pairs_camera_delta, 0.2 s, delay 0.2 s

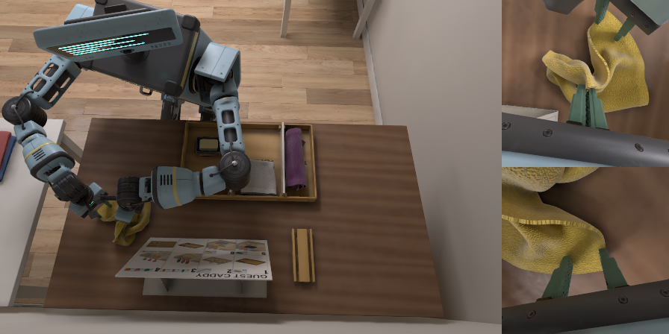R -544 158 1162, 10 46 88, -61 73 -32, 40. L -420 161 1079, -35 44 83, 15 -85 51, 3. Base. Camera 1157, 1 -39 -92

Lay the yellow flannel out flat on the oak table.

R: position x=+0 y=+2 z=+5 rotation rx=-0.1 ry=-0.1 rz=-0.2 | L: position x=+0 y=+0 z=+0 rotation rx=+0.0 ry=+0.0 rz=-0.1 grip=-3 | base forward=+0 left=+0 turn_left=+0.0
